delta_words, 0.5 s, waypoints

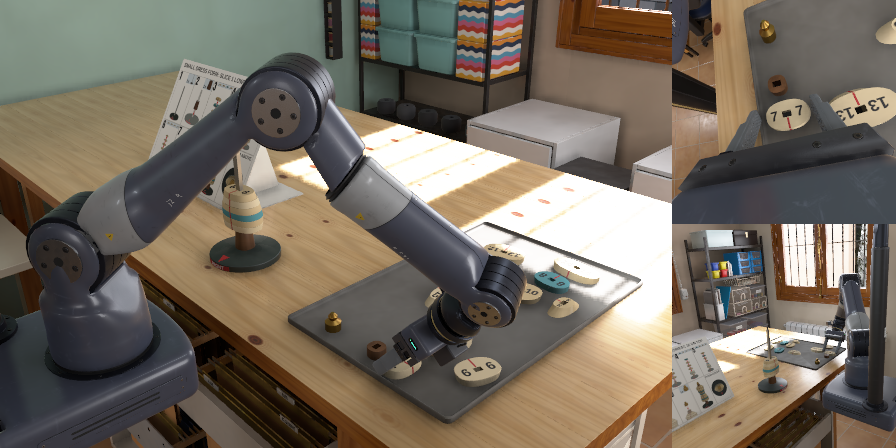R 77 617 855, -45 75 49, 73 0 68, 73. Base. Camera 647, -1 43 90, 100 3 0

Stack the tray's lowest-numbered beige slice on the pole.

R right 1 up 8 away 1 close 13 B500500500
